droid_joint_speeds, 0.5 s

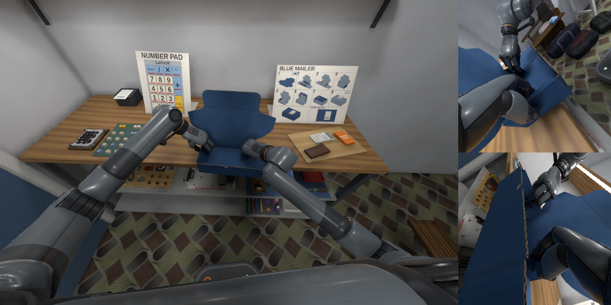R joints 4 38 -31 119 12 -42 -7, 569 -144 902, 55 -11 -83, 58 76 28, 0, tips 11 40 121, 24 51 125, 6 53 126, -14 43 56. L joints 42 34 -34 90 78 -79 -61, 591 74 916, 16 0 -99, 19 98 3, 16, tips 17 -43 122, 26 -76 124, 6 -75 124, -13 -40 65. Torso joints 682. Base. Head -6 49. Camera 124 -7 1434, 65 -7 -76, -10 -100 0

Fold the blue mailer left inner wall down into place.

[0.00, 0.00, 0.00, 0.00, 0.00, 0.00, 0.00, 1.00, 0.000, 0.000, 0.000, 0.000, 0.000, 0.000, 0.000, 0.000, 0.000, 0.000, 0.000, 0.000, 0.00, 0.00, 0.00, 0.00, 0.00, 0.00, 0.00, 1.00, 0.004, -0.019, -0.011, -0.001, 0.014, -0.002, 0.000, 0.014, -0.004, 0.000, -0.001, -0.008, 0.000, 0.000, 0.000, 0.000, 0.00, 0.00]
